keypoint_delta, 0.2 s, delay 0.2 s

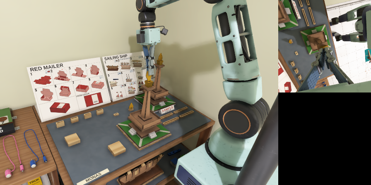R 74 325 807, 14 97 -19, 57 -24 -79, 3. Base. Camera 674, 4 48 88, 100 -8 0

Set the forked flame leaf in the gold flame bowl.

R499502502503499495498501502 B500500500
